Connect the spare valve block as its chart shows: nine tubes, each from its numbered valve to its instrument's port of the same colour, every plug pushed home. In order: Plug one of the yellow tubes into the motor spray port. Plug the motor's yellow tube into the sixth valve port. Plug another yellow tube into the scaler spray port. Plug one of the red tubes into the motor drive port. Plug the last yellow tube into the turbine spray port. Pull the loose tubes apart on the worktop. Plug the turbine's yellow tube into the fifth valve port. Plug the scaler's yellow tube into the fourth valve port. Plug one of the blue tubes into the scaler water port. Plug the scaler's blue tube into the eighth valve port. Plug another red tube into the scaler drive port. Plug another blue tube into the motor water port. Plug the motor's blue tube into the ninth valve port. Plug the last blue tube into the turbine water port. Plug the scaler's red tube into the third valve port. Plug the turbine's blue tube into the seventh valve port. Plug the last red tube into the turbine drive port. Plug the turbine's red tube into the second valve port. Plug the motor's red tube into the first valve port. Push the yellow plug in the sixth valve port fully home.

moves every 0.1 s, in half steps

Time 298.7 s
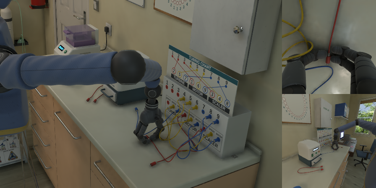C525 R524748645500600499414500449008t500484659i515515660m485515660e493617552

Rt500503500i500495500m500495500
Rt500498500i500495500m500501500
Ri500495500m500501500
Ri500494500
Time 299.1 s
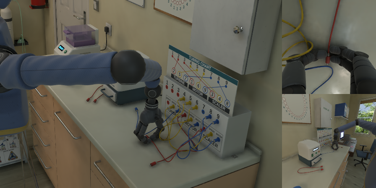C525 R524748645500600499414500449006t500483659i515509661m485514660e493617552

Ri500494500
Ri500494500
Rt500506497i500497497m500495497
Rt500511495i500494495m500491496
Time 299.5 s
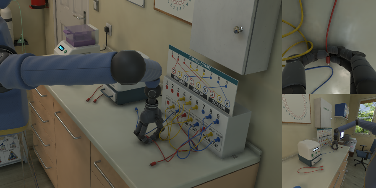C525 R524748645500600499414500449002t500484658i515504660m485513660e493617552

Rt500508496i500497496m500493497
Ri500497498
Rt500506497
hold
Ri500496498
hold
R496492501
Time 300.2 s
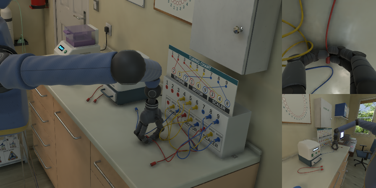C525 R524748645500600499414500449001t500486658i515505659m485513660e493617552

R496486501
R498472501
R498458501
R499438502500502500500e487470491
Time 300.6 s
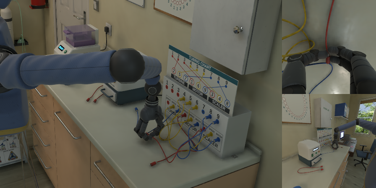C525 R524743645500600499414500449001t500486658i515505660m485513660e492614551

R499424502500504500500e485464492
R498414509500512500500e486464494
R500410515501524502500t500507497i500495497m500493497e487464499
R502412524501538502500t500508496i500494497m500492497e492468510
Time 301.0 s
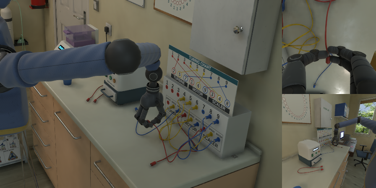C525 R524725646500600501409500458000t500486658i515505660m485513660e488606549

R508416535501552502500t500510495i500493496m500491496e497470519
R513424548501566502500t500511494i500492495m500490495e501464535
R520432557501576502500t500513492i500491494m500488494e501452549
R528442565502582499500t500514492i500490494m500487494e507464554
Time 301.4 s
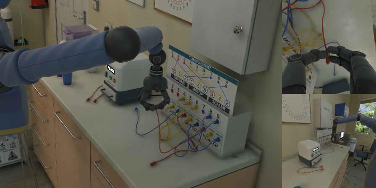C525 R527709656499600502400499505000t500487658i515504660m485512660e487596557

R536452569502584499500e515486556
R540468570502584499500e514480567
R540480570503580497500e513478571
R539490566501570498500i500489493e517496564
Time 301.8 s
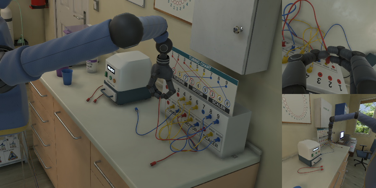C525 R536701671502600503422499563000t500487658i515504660m485512660e490591571

R536500555501556498500e523516554
R532512541501538498500e520522544
R527516530501522498500
R520518519501510498500
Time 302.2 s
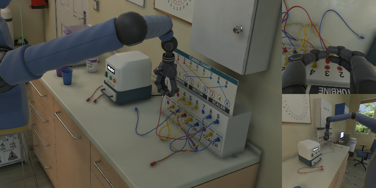C525 R544704681503600503446499584000t500487658i515504660m485512660e494593582

R514512513t500511494i500492495m500489496
R507510509t500508496i500494497m500492497
R502506506t500507496i500495497m500493497
hold
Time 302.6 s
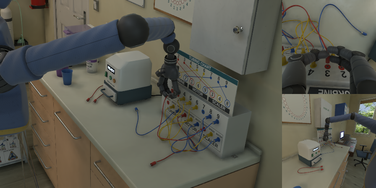C525 R546707683504600503446499584000t500487659i515504660m485512661e495595584

R498498501
R498496501
hold
hold
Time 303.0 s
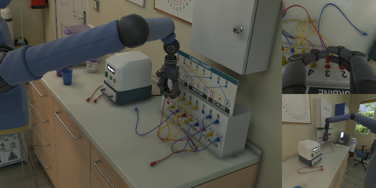C525 R547707683504600503446499584000t500486659i515504660m485512661e495595584

hold
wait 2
R499500504500502500500
R502502508
R505502509499502498500
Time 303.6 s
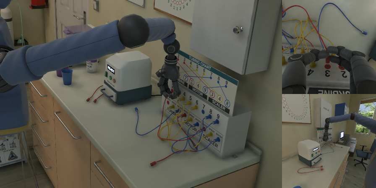C525 R547707683504600503447499585000t500486659i515504660m485512661e495596585

R505502509
R504502507499502498500
R506500507
R506498507
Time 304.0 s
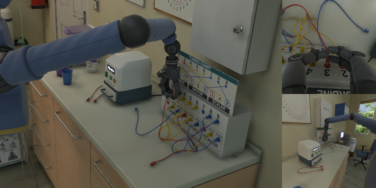C525 R549708685505600503448500585000t500486659i515504660m485512661e496597587

R506498507
R504498505
R504496505
hold
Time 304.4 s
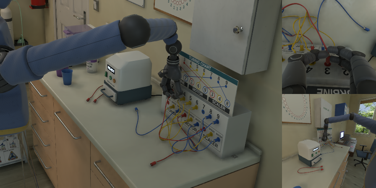C525 R550708686505600503448500585000t500486659i515504660m485512661e496597588

Rt500509495i500493496m500491496
Rt500510494i500492495m500490495
Rt500512493i500491494m500489494
Rt500514491i500490493m500488493
Rt500515491i500489493m500486493
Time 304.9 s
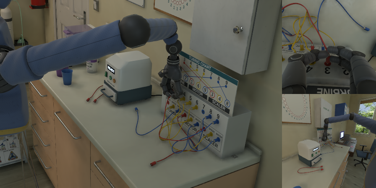C525 R550709686505600503448500585000t500487659i515504660m485512660e496597589

Rt500513492i500490494m500488494
R501496504t500511493i500492494m500490495
R506496507t500509495i500493496m500491496
R508496508t500506496i500495497m500493497
